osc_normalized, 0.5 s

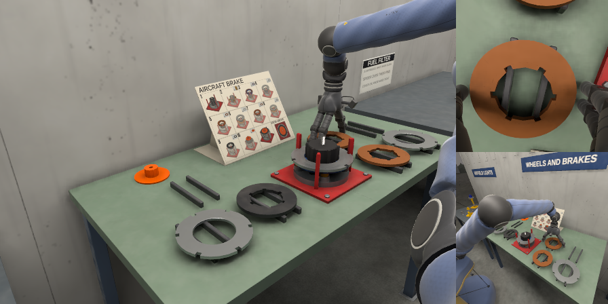R 341 -925 26, 1 3 -100, 38 92 3, 152, tips 0 -106 168, 15 84 178, -15 85 178. Base. Camera 244 291 513, 34 -85 -41, -94 -35 -4

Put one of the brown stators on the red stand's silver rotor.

[0.000, 0.000, 0.000, 0.000, 0.000, 0.000, -0.77, 0.000, 0.120, 0.058, 0.000, -0.048, 0.001, 0.000, -0.047, 0.001, 0.000, 0.000, 0.000]
